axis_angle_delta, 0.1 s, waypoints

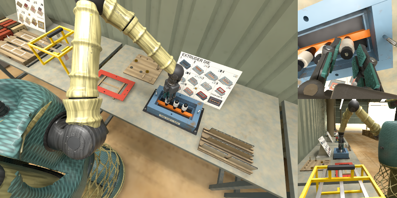R 508 -513 122, 0 0 -100, 74 68 0, 36. Base. Camera -53 -471 863, 57 9 -82, 23 -97 5

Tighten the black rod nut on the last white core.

position: 0.0 0.0 0.0; rotation: 0.07 0.15 0.99 0.8; gripper: 3.7
base: 0.0 0.0 0.0
